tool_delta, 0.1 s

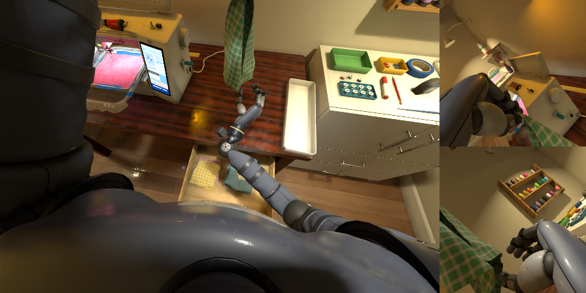R 100 408 413, -9 -19 98, 92 -38 1, 30, tips 15 24 125, 21 69 125, 4 70 125, -13 70 122, -28 72 109. L 49 154 457, -38 88 30, 69 48 -54, 0, tips 16 -44 124, 22 -52 126, 4 -44 124, -13 -47 122, -27 -49 109. Base. Camera 802, 0 91 42, 100 0 0

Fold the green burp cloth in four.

R503501502496500490499t500500500i500500500r500500500l500500500 L500500500500500500500t505464479i497525487m501508495r500500500l500500500 B500500500
